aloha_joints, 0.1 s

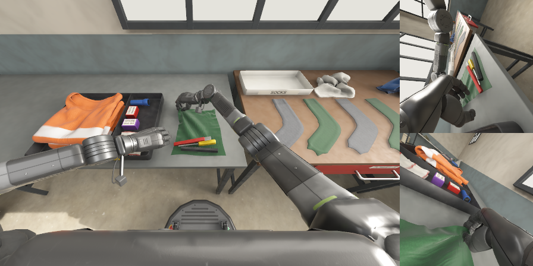R joints 61 -4 -43 36 81 -49 -61, 629 105 20, 12 32 -94, 35 87 34, 0, tips 13 46 121, 22 57 125, 3 59 124, -13 59 122, -29 59 110. L joints 50 73 -74 136 36 -32 -9, 383 169 80, 58 0 -81, -17 98 -12, 35, tips 15 -22 124, 21 -72 125, 4 -72 125, -12 -72 122, -28 -74 109. Torso joints 281. Base. Head 0 52. Camera 91 2 561, 57 0 -82, 0 -100 0
[0.877, 1.274, -1.284, 2.380, 0.620, -0.551, -0.162, 0.36, 0.015, -0.022, 0.124, 0.021, -0.072, 0.125, 0.004, -0.072, 0.125, -0.012, -0.072, 0.122, -0.028, -0.074, 0.109, 1.064, -0.078, -0.745, 0.620, 1.408, -0.853, -1.062, 0.00, 0.013, 0.046, 0.121, 0.022, 0.057, 0.125, 0.003, 0.059, 0.124, -0.013, 0.059, 0.122, -0.029, 0.059, 0.110, 0.281, 0.000, 0.000, 0.000, 0.002, 0.908]

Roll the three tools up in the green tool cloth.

[0.877, 1.274, -1.284, 2.380, 0.620, -0.551, -0.162, 0.36, 0.015, -0.022, 0.124, 0.021, -0.072, 0.125, 0.004, -0.072, 0.125, -0.013, -0.071, 0.122, -0.028, -0.074, 0.109, 1.064, -0.078, -0.745, 0.619, 1.409, -0.852, -1.063, 0.40, 0.016, 0.018, 0.125, 0.021, 0.074, 0.125, 0.004, 0.073, 0.125, -0.013, 0.067, 0.122, -0.027, 0.069, 0.110, 0.281, 0.000, 0.000, 0.000, 0.001, 0.908]
